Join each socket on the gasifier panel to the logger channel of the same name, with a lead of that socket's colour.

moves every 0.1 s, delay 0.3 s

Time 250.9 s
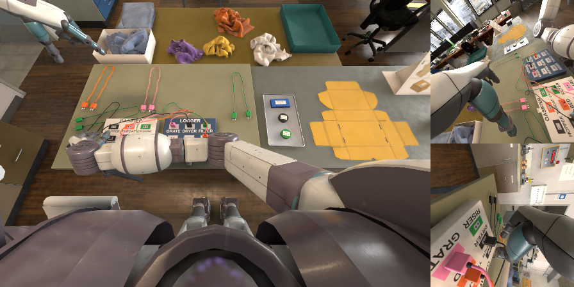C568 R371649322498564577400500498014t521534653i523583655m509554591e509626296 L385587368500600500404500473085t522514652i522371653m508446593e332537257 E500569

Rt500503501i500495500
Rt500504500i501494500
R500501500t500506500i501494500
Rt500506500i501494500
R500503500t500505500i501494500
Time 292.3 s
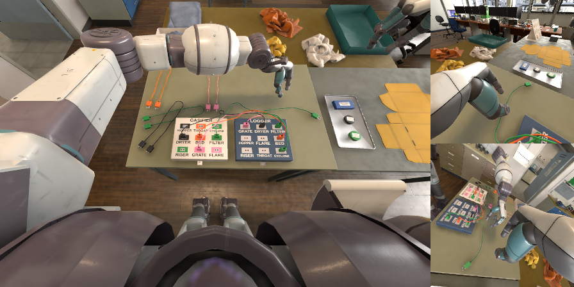C568 R636577370500600501403499525019t521531653i522586655m509555593e672532257 L582633371538585463433498426019t521470654i523415655m508446593e432571344 E500569

L554504500501500499500e554503495
L552511500e554507491
L549518500e553510487
L540531500e547524480
L529541500501500500500e539534475
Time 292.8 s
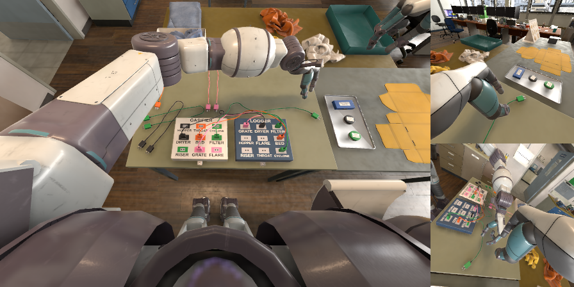C568 R636577370500600501403500525019t521531653i522586655m509555593e672532257 L611635370538585463432498427019t521470654i523415655m508446593e461573344 E500569

L517544500e528531478
L508539501e518522484
L502528502
L501517501
L500509500
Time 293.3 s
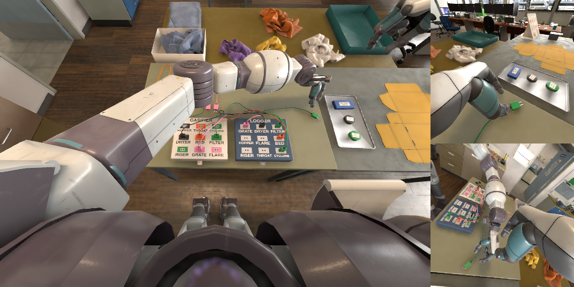C568 R636577370500600501403500525019t521531653i522586655m509555593e672532257 L631653370537585462432498427019t521470654i523415655m508446593e485585334 E500569

hold
L500501500
hold
hold
hold
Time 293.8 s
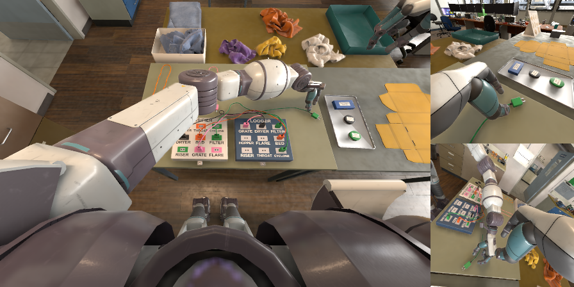C568 R636577370500600501403500525019t521531653i522586655m509555593e672532257 L632660371538585463432499427019t521470654i523415655m508446593e488590330 E500569

L503502498498499499500
L506505494497498498500
L510510489497498497500
L513513487497498496500
L512515488496498495500
L509515492496498496500
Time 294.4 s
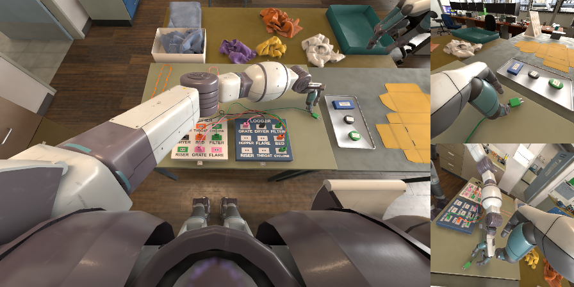C568 R636577370500600501403500525019t521531653i522586655m509555593e672532257 L634661369540583462433498426019t521470654i523415655m508446593e489591329 E500569

L504512496497498497500
L502507498498499497500
L500504500499499498500
hold
hold
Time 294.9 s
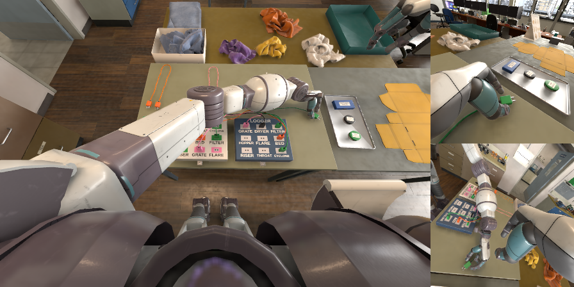C568 R636577370500600501403500525019t521531653i522586655m509555593e672532257 L639668364547577458436498424019t521470654i523415655m508446593e494598323 E500569

hold
Li499499500
Lt499500499
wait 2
Lt500499500i500501500
Lt500496500i500505500
L500503499
Lt500497500i501505500
Lt500497500i501506500
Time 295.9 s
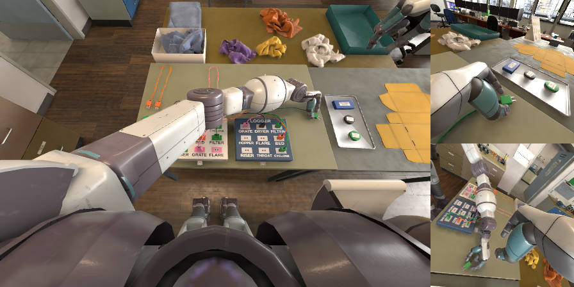C568 R636577370500600501403500525019t521531653i522586655m509555593e672532257 L639668364549576458436498423019t521470653i523415655m508446593e494599322 E500569

hold
L500502500t499497501i500506500
Lt499499500i500503499
Lt500493498i501508497m500500497
Lt500487496i502513495m500501496
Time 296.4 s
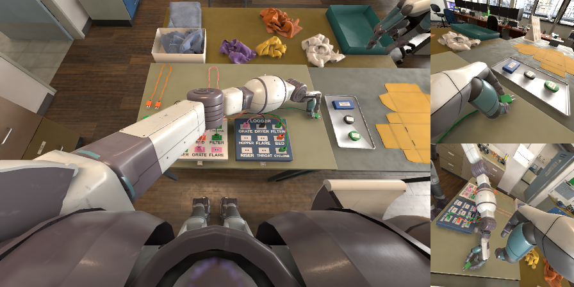C568 R636577370500600501403500525019t521531653i522586655m509555593e673532257 L639668364549576458436498423011t522465653i524422655m508446593e494599322 E500569

Lt500485496i502514496m500500496
Lm500500496
L501502500m500500496
Lm500500496
Lm500500496
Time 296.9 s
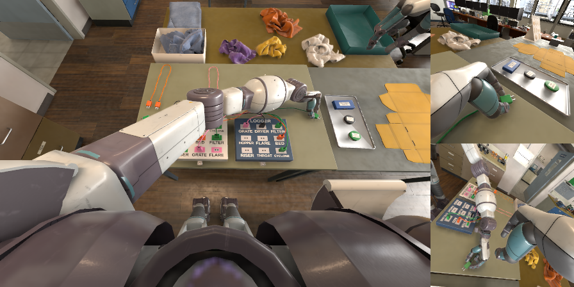C568 R636577370500600501403500525019t521531653i522586655m509555593e673532257 L639668364549576457436498423009t523465653i524424654m508446589e494599322 E500569

L500499500
L501491501503502503500m500500496
L501479502506505506500t501488497i502511497
L502462503508507508500t502489497i502509497m500499497
L500451503508507510500t502491498i501508498m500499498e500460522
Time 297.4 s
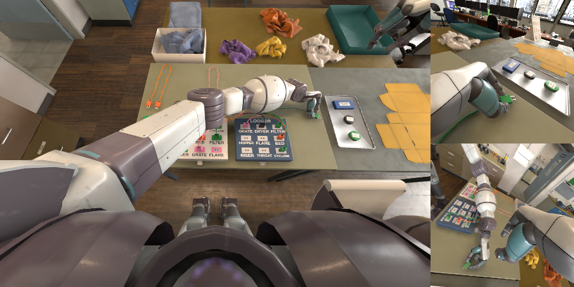C568 R636577370500600501403500525019t521531653i522586655m509555593e673532257 L639668364549576457436498423009t522465653i524425655m509446584e494599322 E500569

L497446502508507510500t502490498i501510497e498455524
L491447502509508510500t502488497i501512496e493457523
L478458499509508510500t502487497i502513496e482464522
L466469496509508509500t502486497i502514496e471469522
L458482494509508509500t502486496e464485517
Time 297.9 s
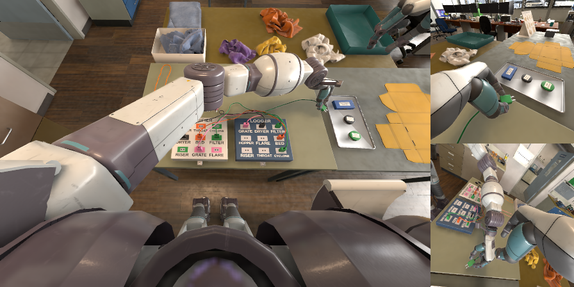C568 R636577370500600501403499525019t521531653i522586655m509555593e672532257 L638648366532588464428498430009t521464653i524424655m509444579e493582332 E500569

L455491492509508509500e462498512
L454496491509508508500e462496512
L455495492510508508500e462497509
L454496490510508508500e463502505
R500501500 L454498489510508508500
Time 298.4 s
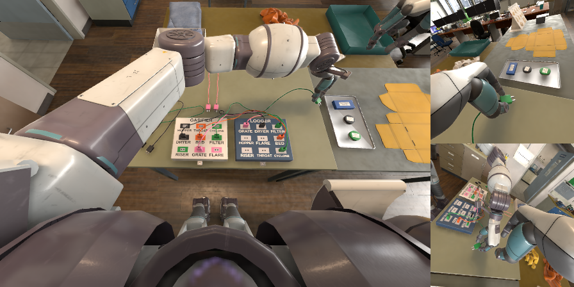C568 R636577370500600501403500525019t521531653i522586655m509555593e672532257 L619635363512597479420497441009t521464653i524424655m509444579e477570342 E500569

L454497490511507508500
L453498489511507508500
L453499488510508508500
L453499489510508507500e465484505
L453499489511508507500e465483503
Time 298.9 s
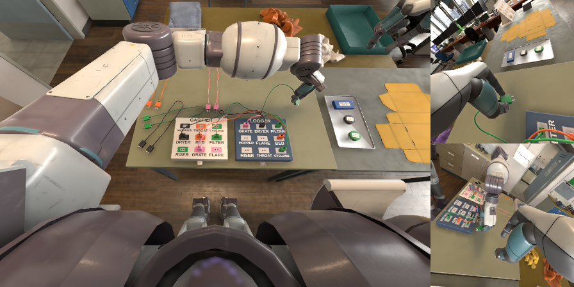C568 R636577370500600501403499525019t521531653i522586655m509555593e672532257 L596632360499600497413497451009t521464653i524424655m509444579e457568346 E500569

L453499488511507507500e465485501
L453499488512507506500e465486499
L453501488512508506500e464488498
L453500489511508505500e463490496
L452500490511507505500e462490494
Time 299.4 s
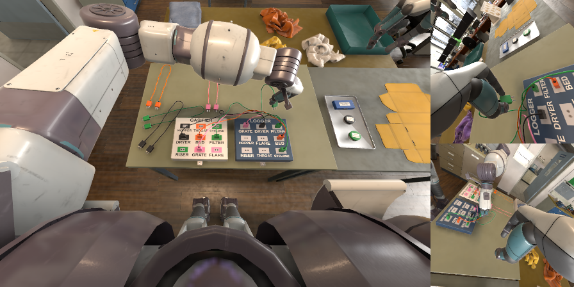C568 R636577370500600501403499525019t521531653i522586655m509555593e672532257 L571631354488597520407496463009t521464653i524424655m509444579e437560347 E500569

L452501490512507505500e462492492
L452501489513507505500e461493489
L451502489512507504500e458495487
L451501489512507504500e456497484
L451503488512507503500t503486497e454500480
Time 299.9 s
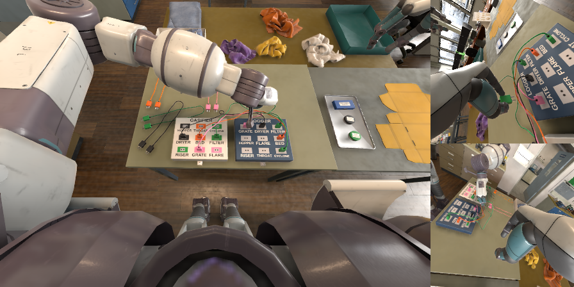C568 R636577370500600501403499525019t521531653i522586655m509555593e672532257 L542630348484587546403495476009t521464653i524424655m509444579e416555344 E500569

L452502489513507503500e453500476
L456503489513507503500e456502475
L462504489513507502500e461505475
L472503488511506502500e470507479
L481502487508504501500t503488497i502511497e480507484
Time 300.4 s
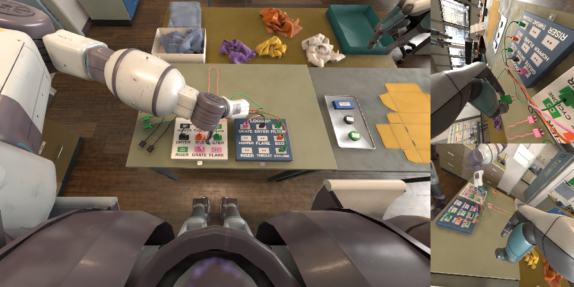C568 R636577370500600501403499525019t521531653i522586655m509555593e672532257 L516631343487573567401494488009t522464653i524424655m509444579e391554334 E500569

L490501491504502501500t502493498i501507498e489504490
L496501496t502495499i501505499e496502496
hold
hold
hold
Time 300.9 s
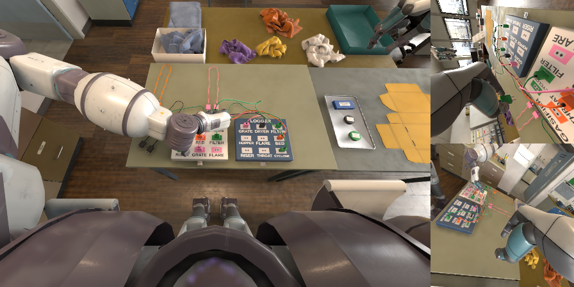C568 R636577370500600501403500525019t521531653i522586655m509555593e673532257 L502631337493560580400493497009t522464653i524424655m509444579e376557323 E500569

hold
hold
L509501506
L517502511500501499500
L521504504
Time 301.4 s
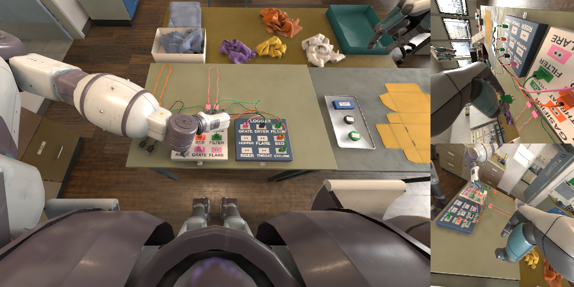C568 R636577370500600501403500525019t521531653i522586655m509555593e672532257 L502631337493560580400492497010t523465653i524423655m509444579e376557323 E500569

L521507494500501499500e520512511
L515514489500501498500e516517506
L507521491e507520499
L500527492500501499500t501493498i501507498e500522494
L497527493500501498500t500494498i500506498e496519491
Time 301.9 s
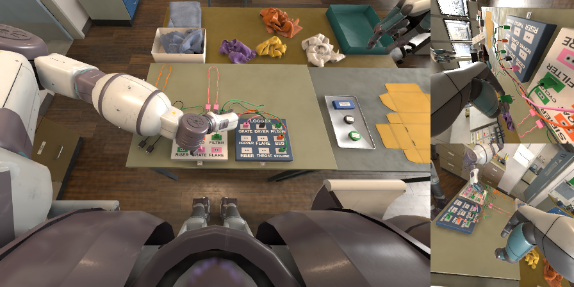C568 R636577370500600501403500525019t521531653i522586655m509555593e672532257 L511634338495560580400494498010t523465653i524423655m509444579e383560328 E500569

L494529494e493518489
L492526495500501499500e490515488
L488517499499502499500e484505488
L484507503t500494499i501507498e480495488
L485501505500501499500i501508498e483492490
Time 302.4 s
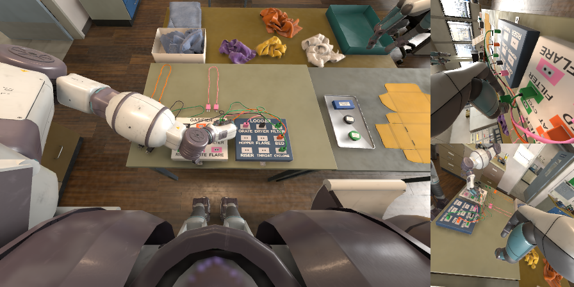C568 R636577370500600501403500525019t521531653i522586655m509555593e672532257 L511648334497560580400497499010t522465653i524423655m509444579e384571325 E500569

L491500503i501507498e489495493
L496502501499500499500e494498497
L498500501
hold
hold
